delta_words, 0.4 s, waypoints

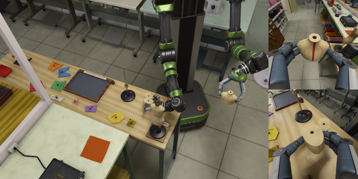R -4 1277 910, -48 58 66, 82 3 57, 46, tips 0 -31 144, 12 30 146, -12 33 146. L 406 1023 753, -45 50 -74, -86 -1 51, 67, tips 0 42 145, 12 -44 147, -12 -41 146. Base. Camera 1338, -6 78 63, 100 8 0

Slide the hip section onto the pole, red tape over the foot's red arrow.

R right 24 up 16 near 12 tipnear 25 cw 8 tipright 10 close 15t500533487i500471491m500471492 L right 0 close 15t500482497i500515499m500515498 B500500500
